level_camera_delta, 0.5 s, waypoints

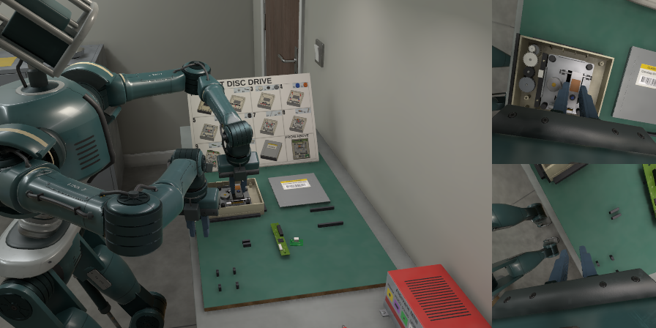R -134 671 929, 2 98 17, 100 -1 -9, 22. L -46 698 1169, -5 95 30, 99 0 15, 19. Base. Camera 762, -2 47 88, 100 3 0

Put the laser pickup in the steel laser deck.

R500500500 L500513500500500500493 B500500500
